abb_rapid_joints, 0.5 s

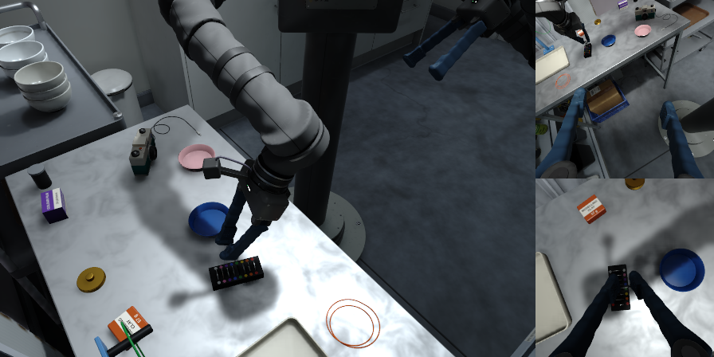R joints 93 18 -110 60 -136 103 83, 705 -247 923, 17 -44 -88, -94 -34 -1, 17. L joints 33 50 -9 143 -121 104 -59, 377 136 1096, 27 -69 -67, -94 -4 -34, 124. Camera 1095 -172 1493, -70 -1 -71, -1 100 0
T_ROB_R: MoveAbsJ [93.0,17.6,-110.2,60.2,-136.1,103.2,82.8], vmax, fine, tool0;
T_ROB_R: g_MoveTo 16.9;
T_ROB_L: MoveAbsJ [32.7,50.5,-8.9,143.3,-120.7,103.6,-59.1], vmax, fine, tool0;
T_ROB_L: g_MoveTo 124.0;

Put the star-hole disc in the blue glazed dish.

T_ROB_R: MoveAbsJ [95.8,38.1,-109.7,91.8,-137.2,99.8,85.1], vmax, fine, tool0;
T_ROB_R: g_MoveTo 10.9;
T_ROB_L: MoveAbsJ [32.8,50.5,-8.9,143.3,-120.7,103.7,-59.1], vmax, fine, tool0;
